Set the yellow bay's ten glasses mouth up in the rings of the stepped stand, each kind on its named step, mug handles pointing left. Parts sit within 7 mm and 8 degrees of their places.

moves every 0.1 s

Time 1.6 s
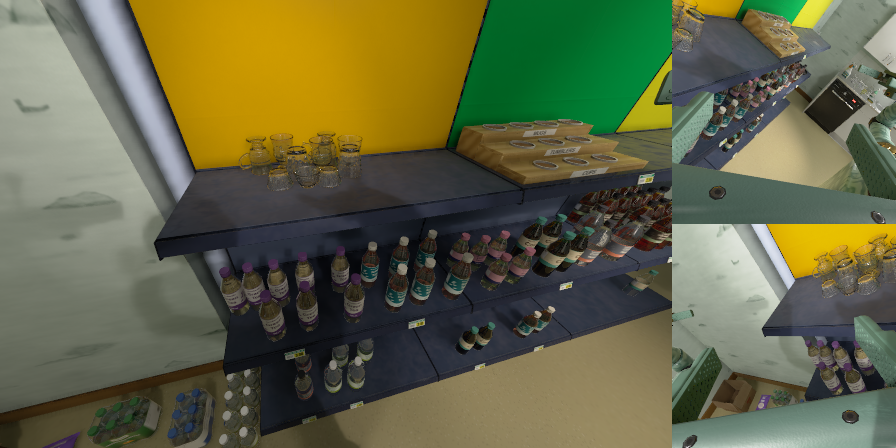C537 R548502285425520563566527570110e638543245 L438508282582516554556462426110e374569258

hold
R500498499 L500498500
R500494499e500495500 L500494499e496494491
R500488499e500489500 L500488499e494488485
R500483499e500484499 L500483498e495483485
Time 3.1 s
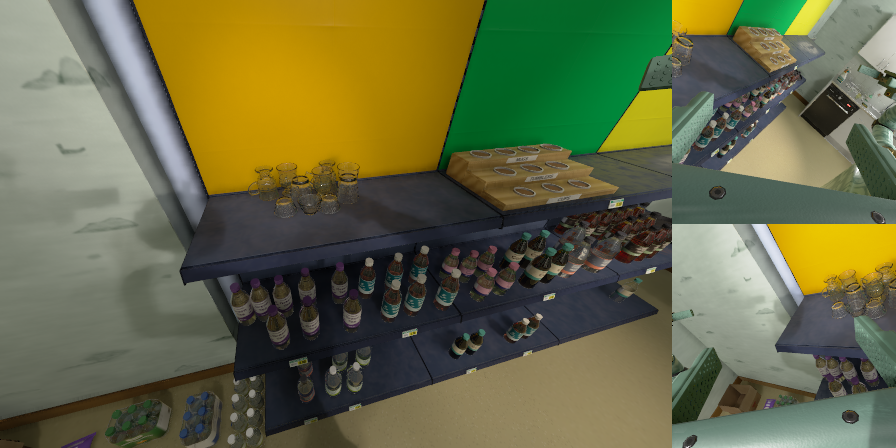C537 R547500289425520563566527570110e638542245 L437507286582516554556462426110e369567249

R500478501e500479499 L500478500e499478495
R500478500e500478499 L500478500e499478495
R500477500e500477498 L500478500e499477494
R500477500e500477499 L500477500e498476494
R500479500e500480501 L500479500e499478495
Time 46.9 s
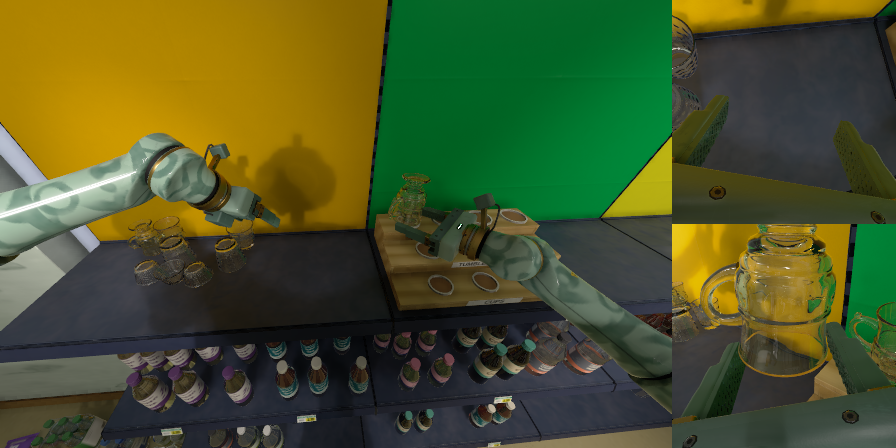C537 R539577356429510570568484572067e619588261 L459577353527580553593493464087e386545283

R456510488500493499500 L530495489500512499500
R456512489500493499500 L530494488501513499500
R456515489500493499500 L530494489501513499500
R457516489500493500500 L530495489500512499500
R459517489500493500500 L529495489500512499500
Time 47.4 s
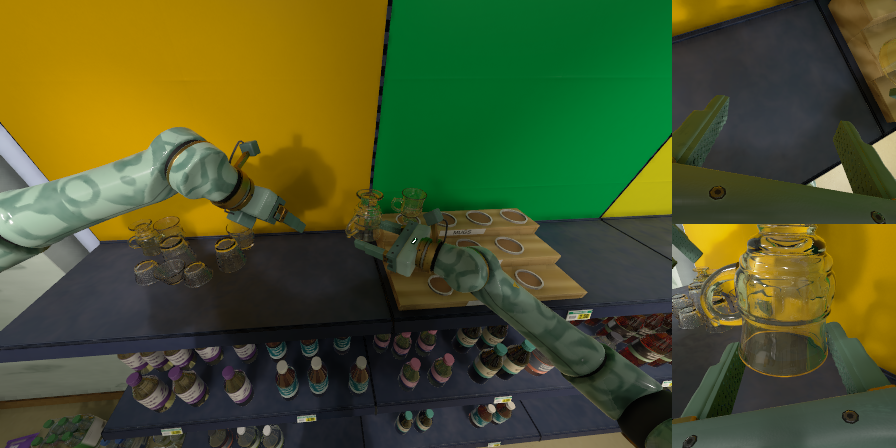C537 R518583351421511561559483579067e607597267 L474575348539580547583492445087e391545288

R463516490500494499500 L527495489501511499500
R468514491500495499500 L525495490501510499500
R475510492500496499500 L521496492500509499500
R481508494500497500500 L517496493500507499500e507496505
R485506495500498500500 L514497494500506499500
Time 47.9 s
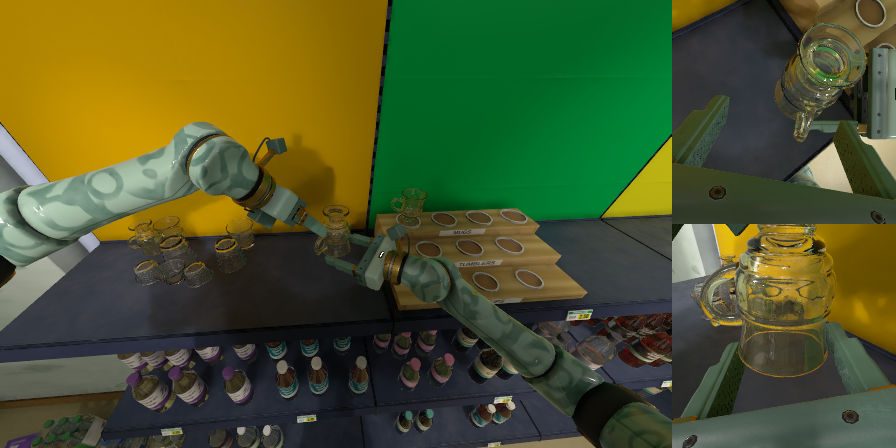C537 R499591347416512553550483585067e597602270 L488572343548579539571491430087e397544292

R488505496500498500500 L512498495500505500500
L507499496500503500500
R498500499 L502499498
hold
hold
hold
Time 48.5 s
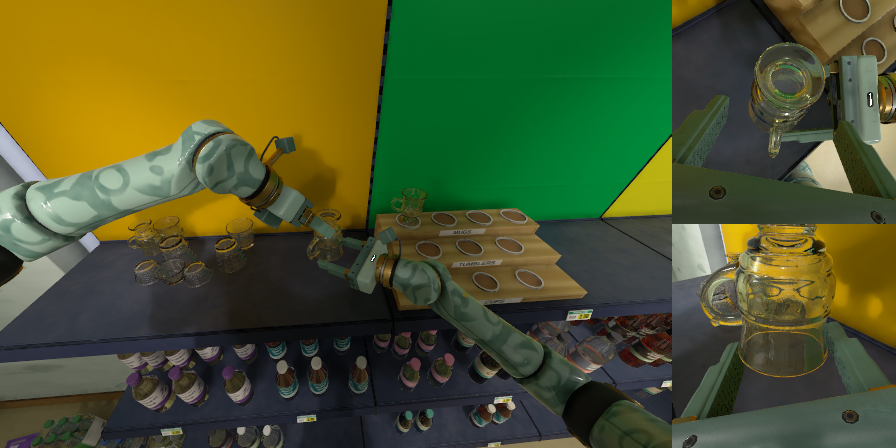C537 R496593346415513551549483586067e595603271 L491572341550578536567491427087e398543293

hold
R501499500
hold
R501499499
hold
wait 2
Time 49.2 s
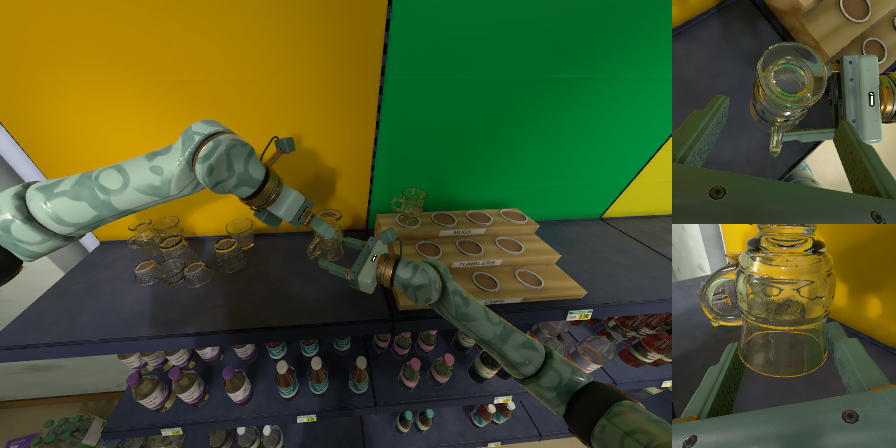C537 R496593346415513551549483585067e595603271 L491572341550578536567491427087e398543293

L505507503501501500500
L510515507501501501500
L514521510501501501500
L515522511501501501500
L512520509
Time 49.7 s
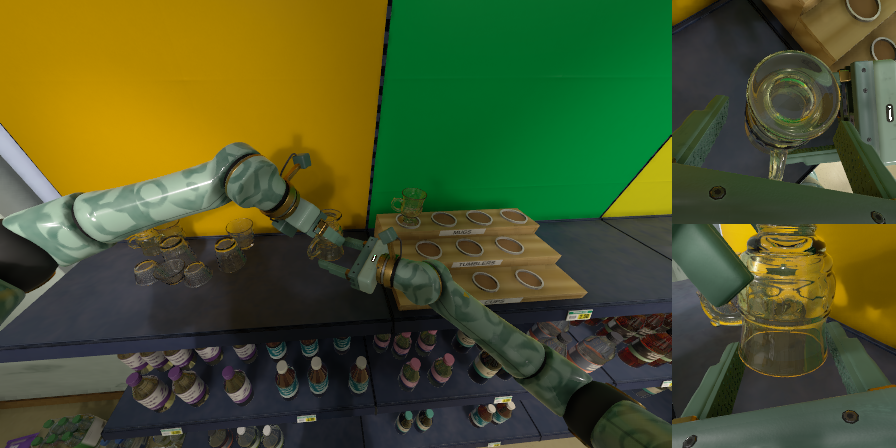C537 R496593346415513551549483585067e595603271 L497581346550579536566493425087e403547296

L509514506
L507511504
L506509504
L504505502
hold
